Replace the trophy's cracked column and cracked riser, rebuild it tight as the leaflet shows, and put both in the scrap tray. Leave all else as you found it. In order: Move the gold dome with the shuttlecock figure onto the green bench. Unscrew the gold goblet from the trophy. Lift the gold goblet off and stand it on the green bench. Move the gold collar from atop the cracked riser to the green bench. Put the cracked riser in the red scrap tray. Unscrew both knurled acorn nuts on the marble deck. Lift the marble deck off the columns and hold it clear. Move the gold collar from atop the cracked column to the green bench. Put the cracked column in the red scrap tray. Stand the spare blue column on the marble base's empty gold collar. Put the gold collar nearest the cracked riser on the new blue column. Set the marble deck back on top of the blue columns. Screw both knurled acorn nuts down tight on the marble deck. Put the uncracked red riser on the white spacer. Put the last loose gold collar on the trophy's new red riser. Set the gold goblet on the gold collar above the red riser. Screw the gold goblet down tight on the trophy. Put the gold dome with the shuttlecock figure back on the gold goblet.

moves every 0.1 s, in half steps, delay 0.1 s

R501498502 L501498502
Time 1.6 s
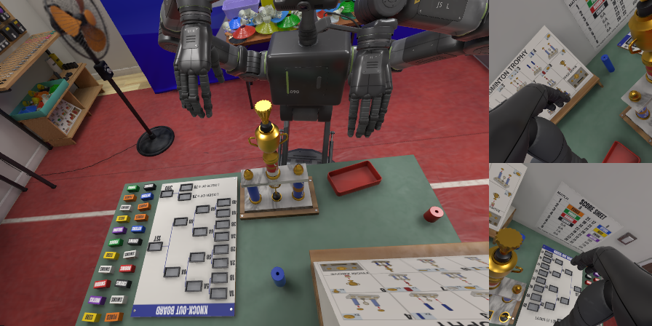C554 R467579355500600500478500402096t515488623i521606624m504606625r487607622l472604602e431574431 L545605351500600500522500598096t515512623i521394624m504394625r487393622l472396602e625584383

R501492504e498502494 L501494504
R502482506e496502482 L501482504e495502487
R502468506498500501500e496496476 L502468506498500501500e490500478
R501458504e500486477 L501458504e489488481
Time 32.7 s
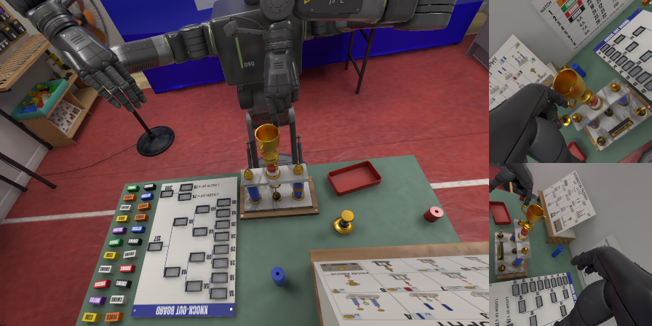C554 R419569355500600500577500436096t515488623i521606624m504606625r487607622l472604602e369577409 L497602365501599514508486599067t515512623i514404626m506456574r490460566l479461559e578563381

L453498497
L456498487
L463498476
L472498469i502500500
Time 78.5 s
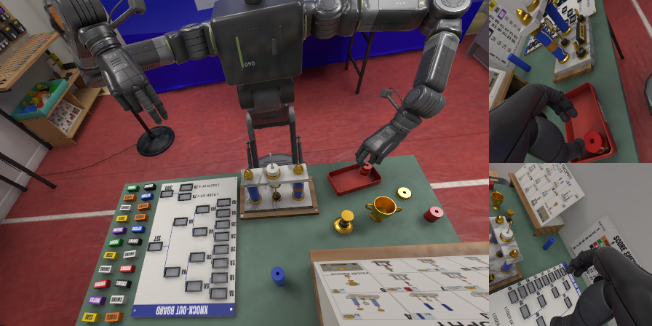C554 R434585352500600500549500413060t515508624i524581626m506585625r490540566l479539559e368581408 L571667361500600500595500531035t515477624i523428625m506427625r490460565l479461559e627600430

R567578484500548498500t500509500i500495500m500495500 L452430453500570500500
R565578486500548500500t500502500m500495500e537498451 L452428453500570500500
R565576488500548500500t500502500i500497500 L450428453502570500500
R565574488500548500500t500508499i499495499m500494499r500501499 L451432457502570500500
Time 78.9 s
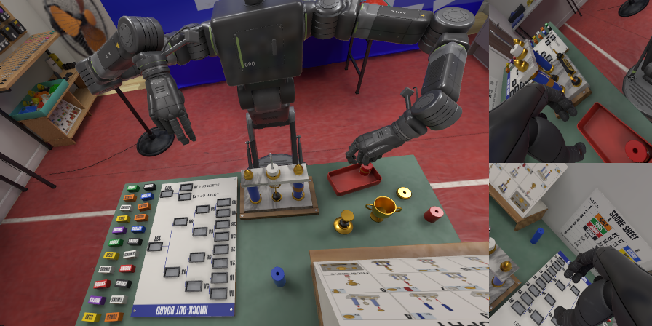C554 R448602348500600501517501401043t515517625i524575626m506576625r490540566l479539559e376581398 L561652351499600500598501480040t515481624i523426625m506425625r490460566l479461559e617601408

R565576488500548500500t500501500i500499500m500499500r500501500 L449438464500570498500
R565576490498548500500t499500500 L446446470500570498500
R565576490498548500500t500498500r500500501e583512436 L439454477500570498500
R565574490500546498500t500499500i500501500e588496443 L427464482500570498500e407480424
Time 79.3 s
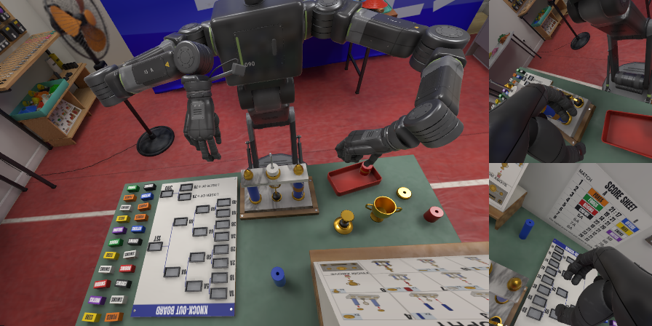C554 R462619345500600500482500402039t515520624i524574626m506574625r490541566l479539559e392584384 L550640343500600500575501433040t515481624i523426625m506425625r490460566l479461559e600599388

R561568491500544498500e591478453 L416470490500570500500e401462429
R547554492500536500500e579472467 L407480497500570500500e399448441
R532538494500526500500e558480479 L404490505498568498500e396446452
R516518498498514500500e533490490 L402494509498568498500e393446460
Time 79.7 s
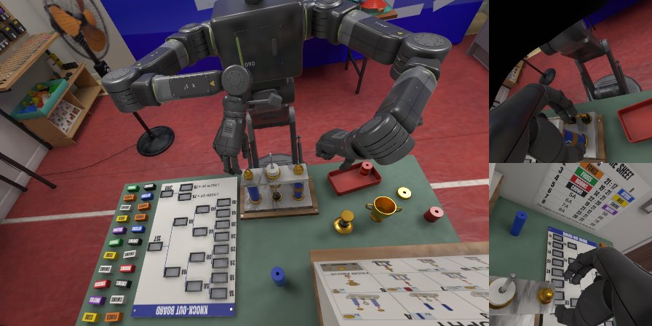C554 R475634343500600501452501412039t515519624i524574626m506574625r490540566l479539559e409580376 L529635341500600500525500403040t515481624i523426625m506425625r490460566l479461559e579589375

R504504502e512496497 L408496509500566500500e392450474
L426498507500554500500e407466483
L448498506500536500500
L474498505500520500500
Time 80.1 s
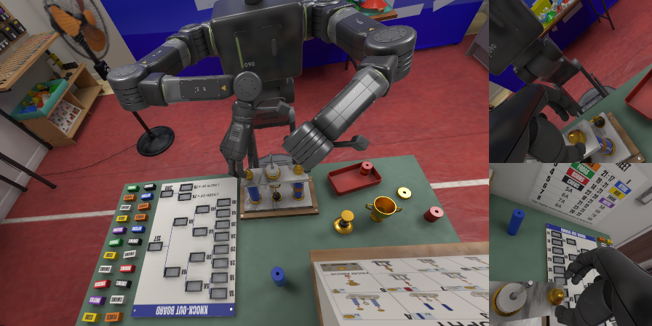C554 R475635343500600500451500413039t515519624i524574626m506574625r490540566l479539559e410579375 L513635342500600500486500401040t515481624i523426625m506425625r490460566l479461559e560582371

L492500503
hold
hold
hold
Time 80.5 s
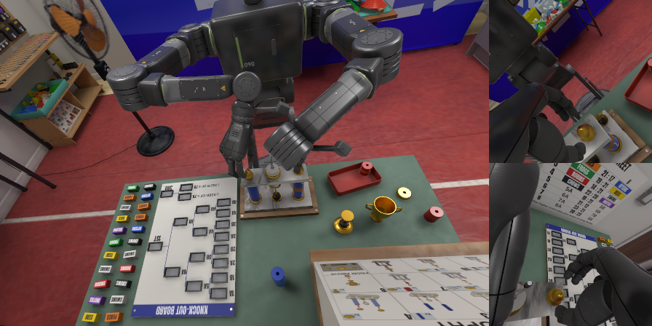C554 R476635342500600500451500413039t515519624i524574626m506574625r490540566l479539559e410579375 L512635342500600500483500401040t515481624i523426625m506425625r490460566l479461559e558582371

hold
R498498502
R498498502 L502498504
hold
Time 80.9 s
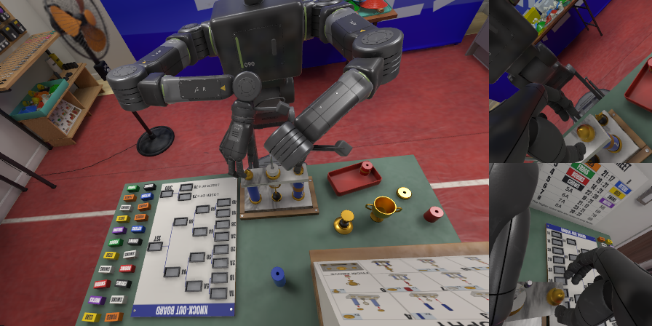C554 R475635343500600500451500413039t515519624i524574626m506574625r490540566l479539559e410579376 L512635342500600500483500401040t515481624i523426625m506425625r490460566l479461559e558582371

hold
hold
R500520502t500503500i500498500m500499500 L500518504t500499500
R500540502t501510498i500495499m500495498r500500498l500500499 L500540504t501492499i500503499m500503499r500500499l500500499
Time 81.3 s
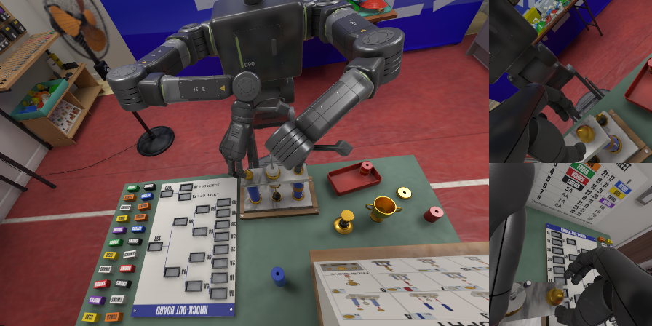C554 R475636343500600500451500413039t515520624i524574625m506574625r490540566l479539559e410580375 L513636343500600500483500401040t515481624i523426625m506425625r490460566l479461559e559583371

R500548502t500504500i500498500m500498500r500500499l500499500 L500548504t500498500i500501500m500501500r499500500l501500500
R500540502t500498500r500500501l500500501 L500540502t501494500i500503500m500503500
R500524502m500502501r500500501l500500501 L500524502t501484497i499508499m500508499r500500498l500500498
Lt500498500i500501500m500501500r500500501l500500501
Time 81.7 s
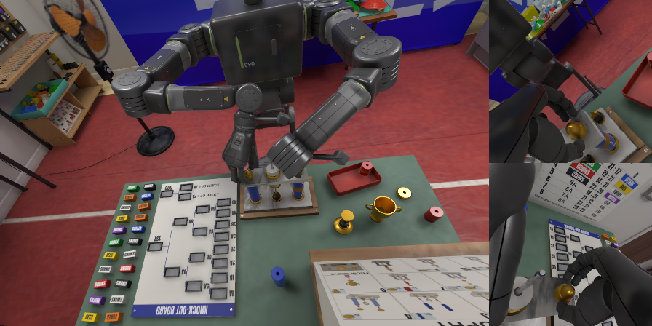C554 R475644342500600500451500413033t515523624i524572625m506572625r490540566l479539560e410585375 L513645343500600501483501401031t515475624i523429625m506428625r490460566l479461559e559588370

Lt499506501i500497501m500498501r500500501l500500501
Ri500501500 Lt499509501i501495501
Rt500502500i500497500m500497500 Lt499505501i500501501m500502501
Rt500504500i500495500m500495500 Lt500501500i500505500m500505500
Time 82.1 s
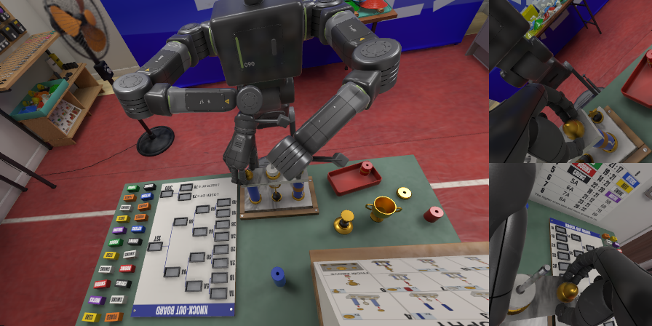C554 R475645343500600500451500413036t515521624i524572625m506572625r490540566l478539560e410585375 L513645343500600500483500401034t515477624i524429625m506428625r490460566l479461560e559588370

Ri500495500m500495500 L500500502
Rt500504500i500495500m500495500 Li500507500m500505500
Ri500494500m500495500 Li500506500m500505500
Rt500503501i500494500m500495500 Lt500501500i500507499m500505500
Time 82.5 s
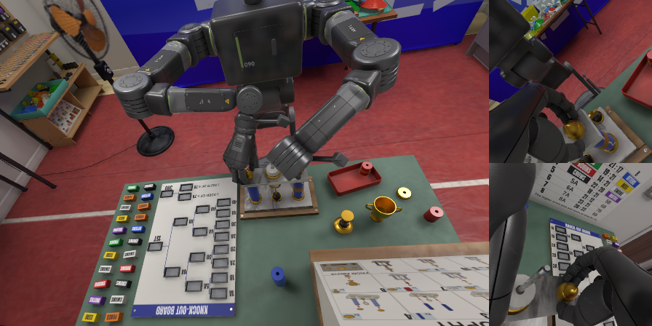C554 R475645342500600500451500413025t515526624i524566626m506566625r490540566l478539560e410585375 L513645343500600501483501401029t515477624i524432626m506434625r490460566l479461560e559588370

Rt500503501i500499500m500500499 Li500508499m500505500
Rt500505499i499496499m500497499 Li500507500m501500500
Rt501515495i499491497m500492497r500500497l501500498 Lt501490499i499505499m500505498r500500499l500500499
Rt502524491i498485495m500486495 Lt502480495i498509496m500509495r500500497l501500497
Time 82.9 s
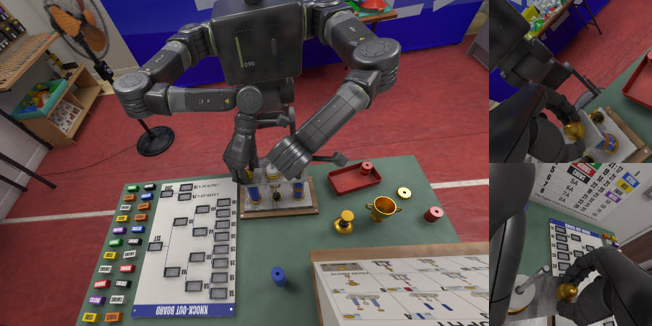C554 R475645343500600500451500413021t516528624i524564626m506565625r490540565l479539559e410585375 L513645343500600501483501401024t515476624i524438626m506437626r490460566l479461559e559588370

Rt502525491i498484495m499486494r500500497l501500497 Lt502472492i497514494m499513494
Rt502527490i497484495m499485494r500500497 Lt502475492m499513494r500500497l501499497
Rr500500497l501500497 Lt502475491i498516494m499514494r500500497l501500497
Rr500500497 Ll500500498
